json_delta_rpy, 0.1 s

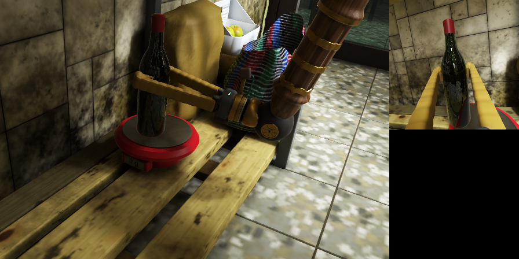R 1210 -124 349, 97 17 15, 17 -99 0, 79. Camera 723 651 714, 36 -80 -49, -88 -46 10

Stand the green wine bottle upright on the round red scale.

{"arm": {"position": {"x": 3.6, "y": -14.5, "z": -2.5}, "rotation": {"roll": -0.1, "pitch": -0.1, "yaw": -0.4}, "grip": 0.50}}
